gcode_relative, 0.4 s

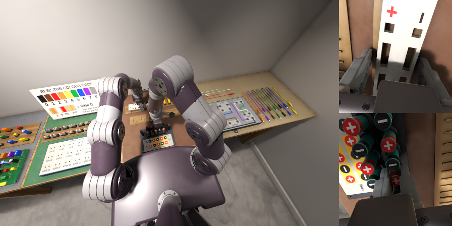R 338 -15 66, 0 -1 -100, 100 2 0, 17. L 556 81 24, -1 0 -100, 100 -4 -1, 72. Base. Camera 10 -15 746, 51 -11 -85, -22 -98 0

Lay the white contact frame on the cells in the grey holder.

T1 G91 G1 X0.0 Y0.3 Z0.1 A0.0 B0.0 C0.0 S32.2
T2 G91 G1 X-0.2 Y-0.5 Z0.0 A0.0 B0.0 C0.0 S48.3
